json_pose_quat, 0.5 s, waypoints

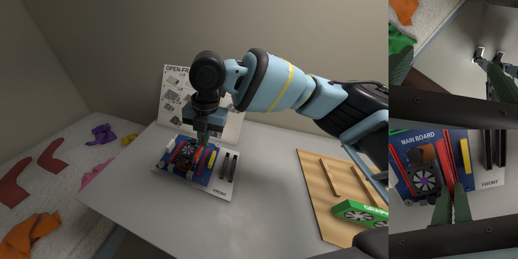R 492 -90 147, -1 -1 -100, -53 -85 1, 6. L 358 460 102, -1 0 -100, 0 -100 0, 110. Base. Camera 221 -14 442, 74 -13 -66, -17 -99 0
{"right": {"position": [0.492, -0.090, 0.147], "rotation": [0.006, 0.961, -0.276, -0.005], "gripper": 0.006}, "left": {"position": [0.358, 0.460, 0.102], "rotation": [0.001, 1.000, 0.000, -0.004], "gripper": 0.110}, "base": [0.000, 0.000, 0.000]}

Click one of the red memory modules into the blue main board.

{"right": {"position": [0.558, -0.006, 0.125], "rotation": [0.001, 0.961, -0.276, -0.001], "gripper": 0.000}, "left": {"rotation": [0.002, 1.000, 0.000, -0.004]}}
